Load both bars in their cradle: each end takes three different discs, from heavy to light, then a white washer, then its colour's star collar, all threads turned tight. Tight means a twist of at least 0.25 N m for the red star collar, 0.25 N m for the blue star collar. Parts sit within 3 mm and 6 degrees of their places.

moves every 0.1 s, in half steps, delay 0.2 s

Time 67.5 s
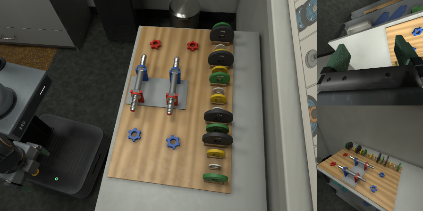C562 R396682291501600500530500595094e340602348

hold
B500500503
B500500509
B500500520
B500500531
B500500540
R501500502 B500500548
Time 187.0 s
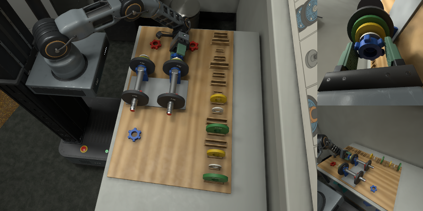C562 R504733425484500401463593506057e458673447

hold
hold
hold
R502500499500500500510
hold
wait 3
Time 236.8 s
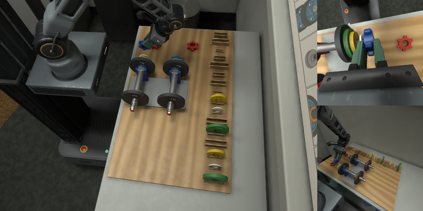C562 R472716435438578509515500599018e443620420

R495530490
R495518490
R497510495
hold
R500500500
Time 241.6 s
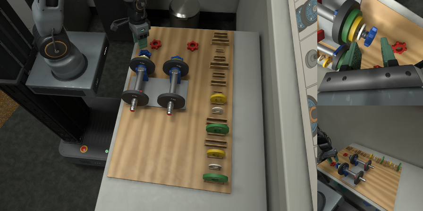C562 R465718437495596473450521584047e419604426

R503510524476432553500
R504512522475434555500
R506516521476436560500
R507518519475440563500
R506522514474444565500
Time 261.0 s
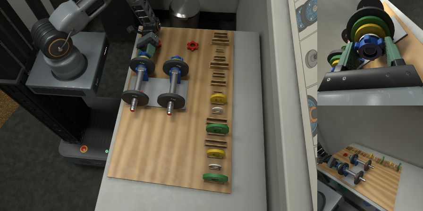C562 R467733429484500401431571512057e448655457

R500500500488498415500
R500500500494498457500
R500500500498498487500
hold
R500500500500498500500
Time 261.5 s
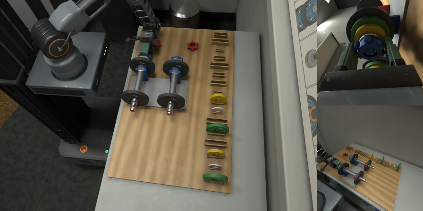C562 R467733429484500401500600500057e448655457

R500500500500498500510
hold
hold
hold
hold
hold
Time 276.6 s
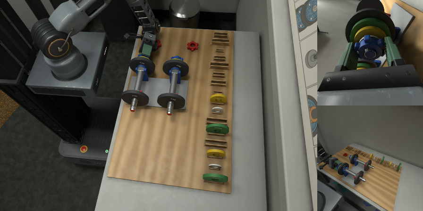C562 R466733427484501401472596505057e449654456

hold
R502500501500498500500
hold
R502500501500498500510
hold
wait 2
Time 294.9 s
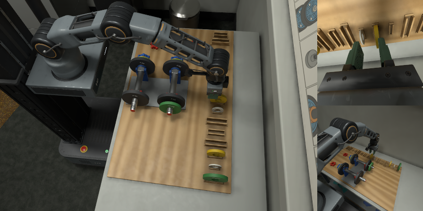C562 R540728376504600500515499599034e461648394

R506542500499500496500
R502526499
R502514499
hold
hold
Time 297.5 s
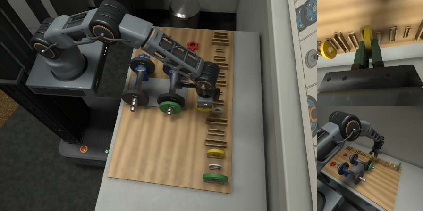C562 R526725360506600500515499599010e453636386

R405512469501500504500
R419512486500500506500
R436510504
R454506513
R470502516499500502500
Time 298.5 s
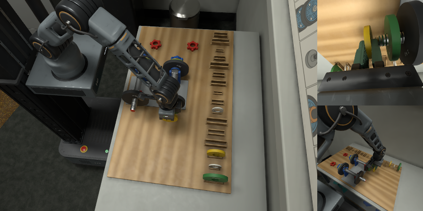C562 R494729353501600500515500599010e439621383

R500498506502500501500
R502498509
R502498509
R501498511
R501498511
R501498511
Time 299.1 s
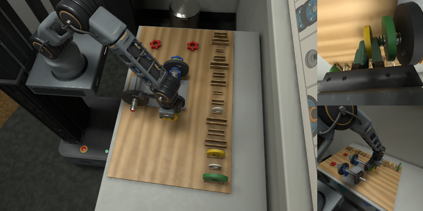C562 R494729354501600501515499599010e439621383

R501498511
R501498511
R501498511
R501498511
R502498513
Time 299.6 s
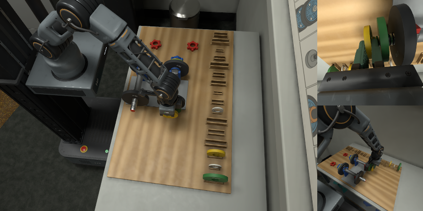C562 R494729357501600500515499599010e439620385

R502498513
R501498511
R502500509500500500510
R500500506500500500506
hold
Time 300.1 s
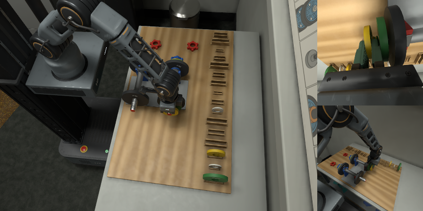C562 R495729360501600501515499599010e439620386

hold
R499500502
hold
hold
R500500500
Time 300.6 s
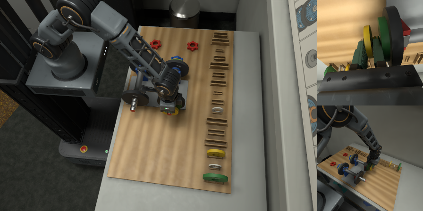C562 R495729360501600500515500599016e439620386

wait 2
R500490500
R500480500
R502466499499500498500
R509462497499500496513
R528468490
R549482482
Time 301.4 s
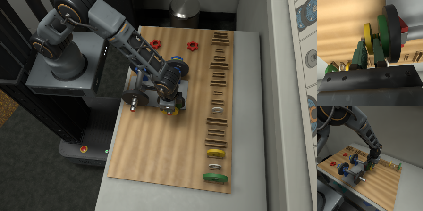C562 R495725360501600500515500599016e437618387

R577502486501500498500
R597520496499500498500
R608534508499500498500
R614542518499500496500
R610548525500500494500
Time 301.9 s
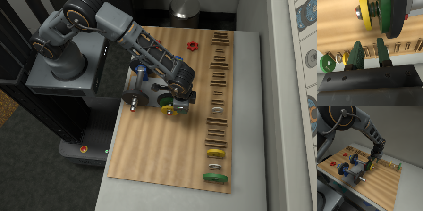C562 R507721358503600500515499599029e444625386

R603550531498500493500
R589548529498500493500
R572544526498500493500
R547542516500500494500
R529538509500500494500
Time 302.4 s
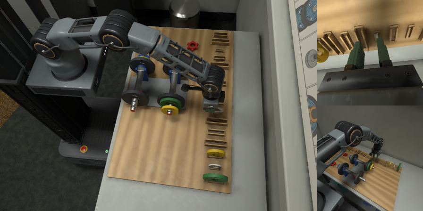C562 R537734364507600499515500599029e460649388

R516532503
R508524500499500496500
R502514501
hold
hold
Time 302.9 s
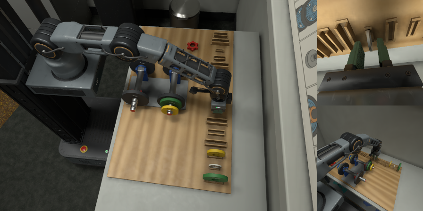C562 R544743366511599499515499599029e463662389

R500500500500500500471
hold
hold
hold
hold
hold
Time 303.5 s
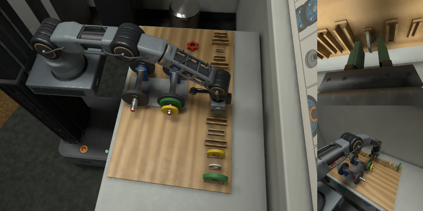C562 R544743366511599499515499599027e463662389

hold
hold
R500498500
R500488500
R498478499501500502500
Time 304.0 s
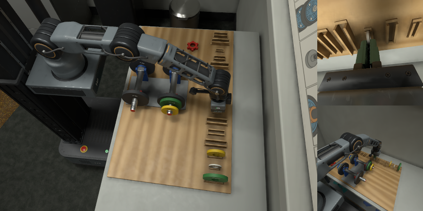C562 R544743366511599499515499599005e463662389

R489468495501500504500
R477462487501500504500
R450460470501500504500
R421462457500500506500
R402468452500500506500
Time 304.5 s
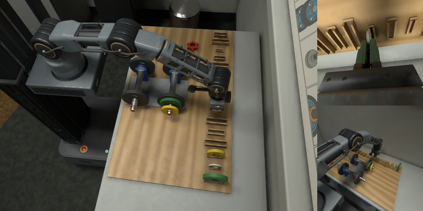C562 R541736364509600499515499599005e462656388

R392472455502500509500
R387478460502500509500
R387482466500500506500
R396488479500500506500
R411492490
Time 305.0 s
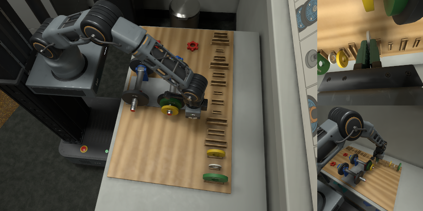C562 R518729354504600500516499599005e450634383

R433498501
R449502510501500502500
R467504513
R479506513
hold
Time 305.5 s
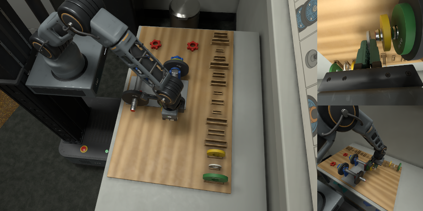C562 R496728352501600500516499599005e440622382

hold
hold
R500500500
R499500502
R501498504
R502498509
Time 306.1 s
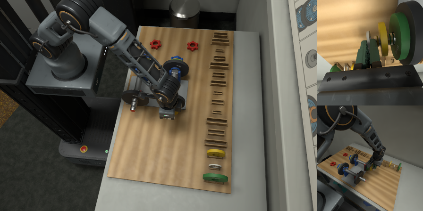C562 R494729354501600501516499599005e439621383

R501498511
R501500511
R503500511
R503500511
R502500513
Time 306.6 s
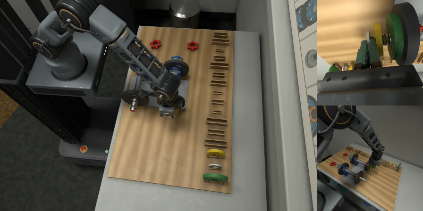C562 R494728356501600500516499599005e439620384

R502500513500500500500
R501500511
R502500509500500500510
R500500506500500500507
hold
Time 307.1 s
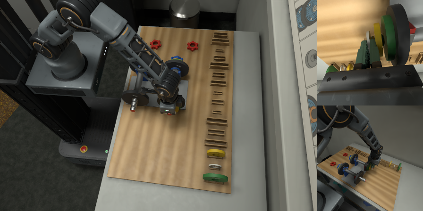C562 R495729359501600500516500599005e439620385

hold
hold
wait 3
R502490501499500496500
R502482499499500489500
R507476492498500487500
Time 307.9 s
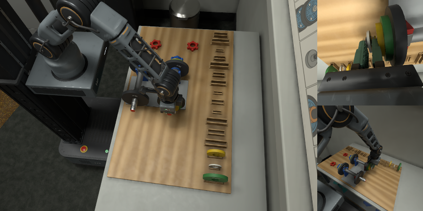C562 R495729359501600500516500599011e439620386

R511478478498500487524
R522484448500500487500
R533490418500500487500
R542498396498500485500
R548502383496500480500
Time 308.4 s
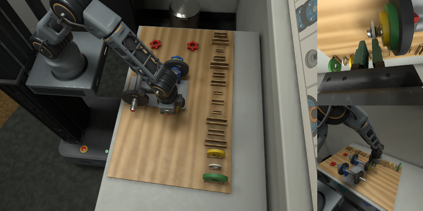C562 R497724356510599499516500599012e436618385

R549504379495500475500
R551506380495500474500
R554512385495500469500
R556520385495500467500
R556526390495500467500
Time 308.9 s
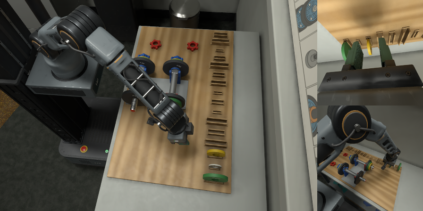C562 R508724328526596496515499599036e439629370

R558530398495500469500
R556536425494500471500
R550540452495500475500
R542540477496502480500
R535534490497502482500
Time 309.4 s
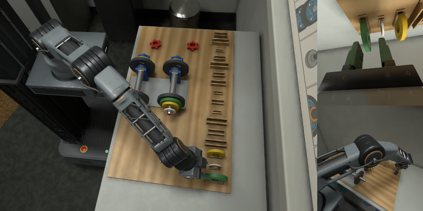C562 R523731298553584493515499599036e442653357

R526526497498500487500
R518516501498500491500
R510508501
hold
hold
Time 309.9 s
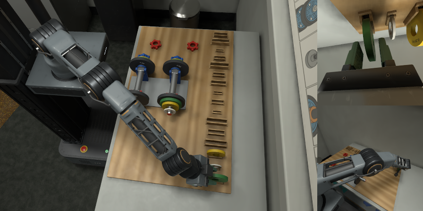C562 R531738295564577491515500599036e444666355

hold
R499500502500500500464
hold
hold
hold
hold
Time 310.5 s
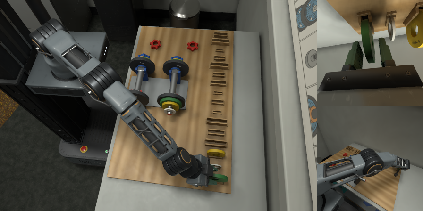C562 R531739295564576490515500599036e444667355

hold
hold
hold
R500494500
R500486500501500502500
R500474500502500509500
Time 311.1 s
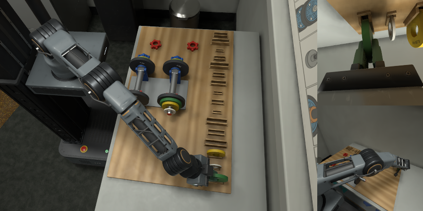C562 R531739295564576490515500599012e444667355

R498462501502498520500
R487458509503500530500
R468458524505500537500
R448462541506500542500
R427472555508500544500
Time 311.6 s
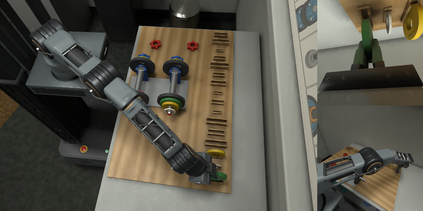C562 R529732296550586492515500599012e445666356

R417482567506500542500
R408486575504500535500
R405490580504500528500
R402494581504500522500
R402496581504500516500
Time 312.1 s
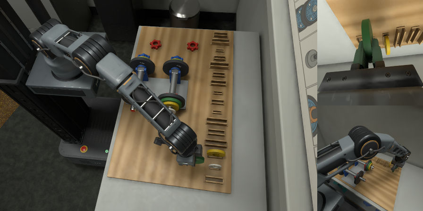C562 R512727310520598497515500599012e444645363

R402498583502500513500
R404500582503500511500
R404502582502498509500
R402502581502500507500
R402500581503500505500
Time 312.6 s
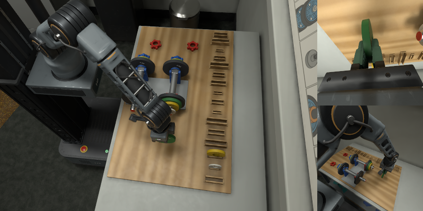C562 R486727333505600499516500599012e435623373

R413500574
R424500565501500504500
R441498551
R457498537
R469498528
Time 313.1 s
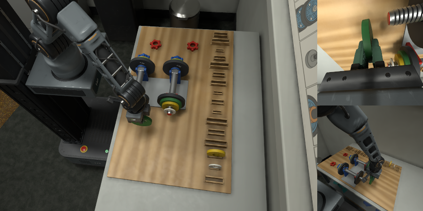C562 R464728351501600499516501599012e424611382

R470500524
R478498518
hold
hold
R500496500
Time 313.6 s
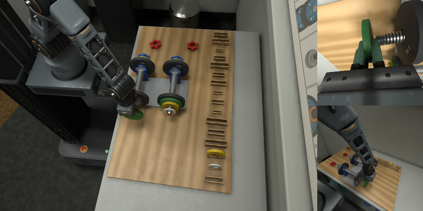C562 R457728358501600499516500599012e420607386

hold
R499498502
R502500507502500501500
R503500511
R503498511
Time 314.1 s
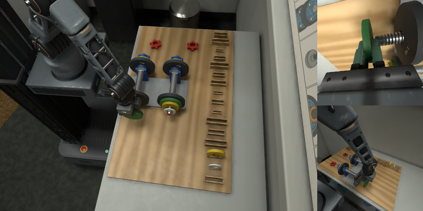C562 R457728358501600500516500599012e420607386

R503496511
R501496511
R501496511
R503498511
R503498511
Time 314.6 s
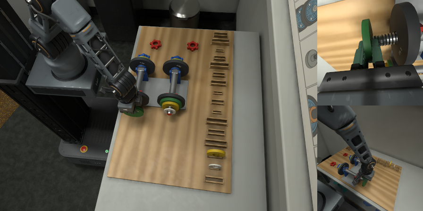C562 R457729361500600500516500599012e420607387

R501498511
R501496511
R501496511
R503498511
R502498513
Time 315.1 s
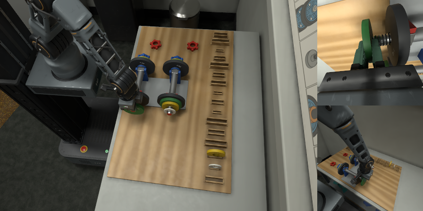C562 R458729364500600500516500599012e420606388

R501498511
R501496511
R501496511
R500498513
R502500509500500500510
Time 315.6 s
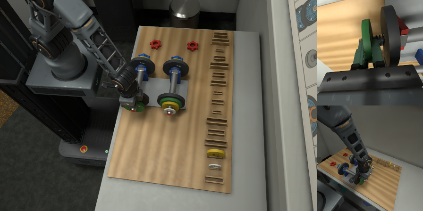C562 R458729367500600500516500599012e421606390

R501500504500500500506
hold
hold
hold
hold
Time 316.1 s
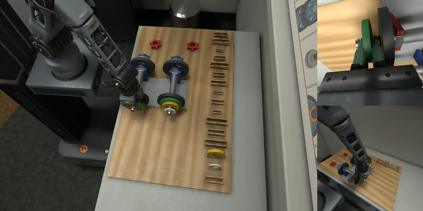C562 R458729368500600500516500599017e421606391

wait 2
R500490500
R500478500
R502464501498500493500
R507456498497500489500
R521458487499500489500
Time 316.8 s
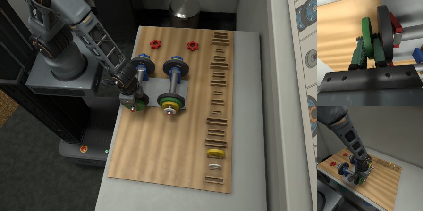C562 R459726368501600500516500599018e419605392

R540472472500500492516
R568488454498500491500
R589500441497500489500
R601508434498500487500
R605514429498500485500
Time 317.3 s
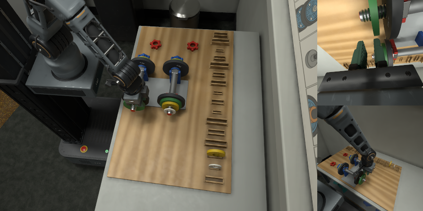C562 R469718361510599499516500599019e416603393

R606516427498500485500
R605518429498500485500
R607518430498500487500
R607520430497500489500
R604524431497500489500
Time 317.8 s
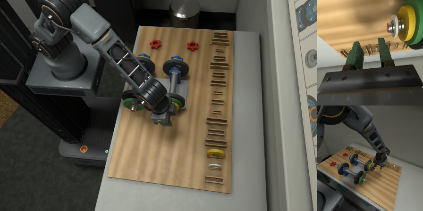C562 R493721345521598498516499599034e431615381

R604528431497500491500
R602532433498500491500
R598534438498500493500
R582540450498500493500
R565544463
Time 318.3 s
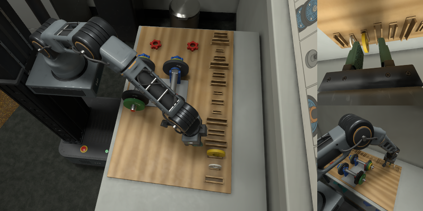C562 R522729326529596496515499599034e445637371

R544546480498500491500
R528542492497500489500
R516530496498502491500
R511520499500500494500
R506512500499500496500
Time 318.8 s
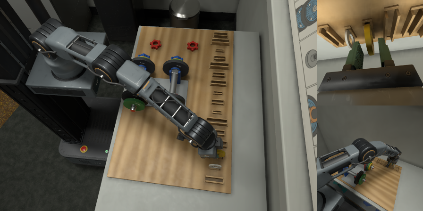C562 R535738319535594495515499599034e452660366

hold
hold
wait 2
R500498500500500500466
hold
hold
